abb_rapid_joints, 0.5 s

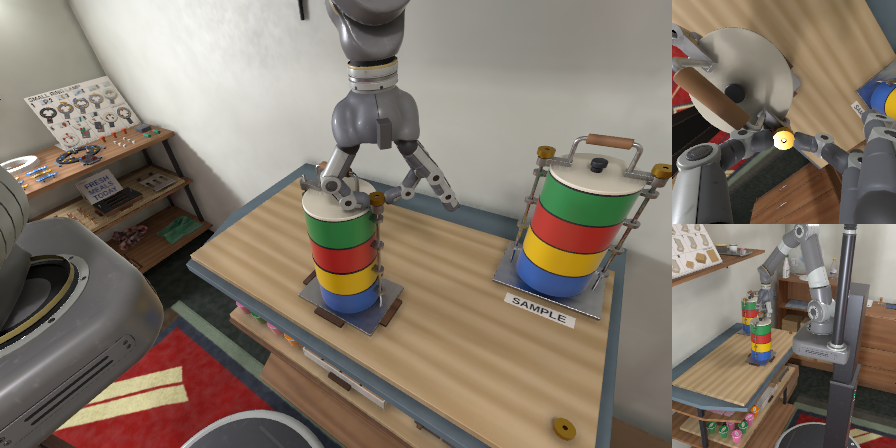R joints 29 16 4 120 -15 52 9, 465 -189 291, 0 0 -100, 69 -73 0, 21, tips 0 -24 158, 30 107 170, 0 20 159, -30 106 171. Torso joints 865. Base. Camera 115 -411 582, 58 52 -62, 60 -79 -11
MoveAbsJ [28.8,15.6,4.2,119.6,-15.3,52.3,9.2], vmax, fine, tool0;
g_MoveTo 20.9;
Set_thumb [0.0,-23.7,157.9];
Set_index [30.3,107.0,170.4];
Set_middle [0.0,20.5,159.2];
Set_ring [-30.3,106.4,170.8];
Set_torso [865.4];
Set_base [0.0,0.0,0.0];

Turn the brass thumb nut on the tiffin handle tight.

MoveAbsJ [28.2,15.5,3.4,119.7,-15.1,52.3,13.3], vmax, fine, tool0;
g_MoveTo 6.5;
Set_thumb [0.0,-19.2,155.8];
Set_index [30.3,97.0,175.5];
Set_middle [0.0,15.7,157.2];
Set_ring [-30.3,99.8,174.5];
Set_base [0.1,0.0,0.0];
